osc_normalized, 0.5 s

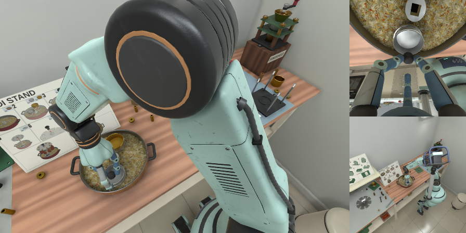R 306 261 108, -30 5 -95, -62 -77 16, 40, tips 0 -18 149, 15 16 156, -39 22 147. Base. Head -32 52. Camera 37 170 650, 52 -33 -79, -53 -85 0

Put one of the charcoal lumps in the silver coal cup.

[-0.014, 0.011, -0.036, 0.013, 0.008, -0.011, 0.64, 0.000, 0.000, 0.000, 0.000, 0.000, 0.000, 0.000, 0.000, 0.000, 0.000, 0.000, 0.000, 0.000, 0.000]
